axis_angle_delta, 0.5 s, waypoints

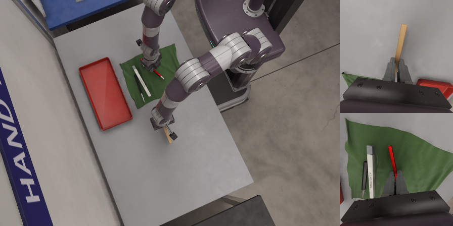R 405 -19 32, 5 2 -100, -90 -44 -5, 8. L 460 271 73, -1 0 -100, 100 1 -1, 12. Base. Camera 514 528 1462, -7 -21 -98, -93 38 -1

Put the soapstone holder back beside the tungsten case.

right position: -0.3 -0.1 -0.2; rotation: 0.42 -0.91 0.00 19.0; gripper: 0.0
left position: 0.0 0.0 0.0; rotation: 0.90 -0.43 0.03 0.1; gripper: 0.0
base: 0.0 0.1 0.0
